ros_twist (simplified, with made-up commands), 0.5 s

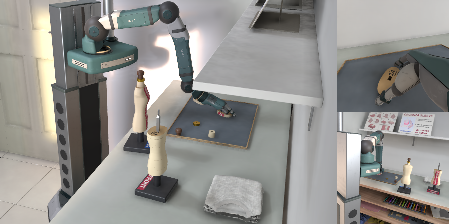R 541 400 24, 8 69 -72, 99 -12 -1, 69, tips 15 -10 123, 15 103 125, 6 43 74. Base. Camera 1542 -1178 861, -60 68 -42, 74 67 3

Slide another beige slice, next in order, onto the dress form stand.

twist: {linear: {x: 0.000, y: 0.001, z: -0.004}, angular: {x: 0.00, y: 0.00, z: 0.00}}
gripper: {position: 0.057}
thumb: {thumb_x: 0.000, thumb_y: 0.016, thumb_z: 0.001}
index: {index_x: 0.000, index_y: -0.014, index_z: 0.002}
middle: {middle_x: 0.000, middle_y: 0.000, middle_z: 0.000}
cmd_vel: {linear: {x: 0.000, y: 0.000}, angular: {z: 0.000}}
